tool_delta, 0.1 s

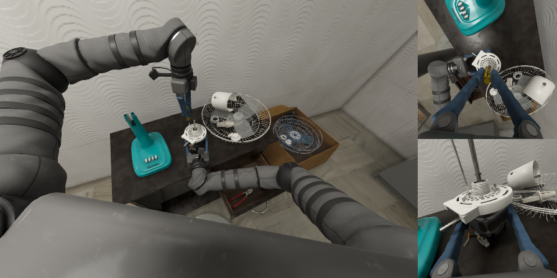R -68 597 433, -13 11 99, 99 2 13, 92. L -90 401 427, -3 100 -1, 18 1 98, 13. Camera 942, 0 81 58, 100 0 0

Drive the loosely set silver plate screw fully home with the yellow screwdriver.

R499500501500500500490 L500501501501501500487
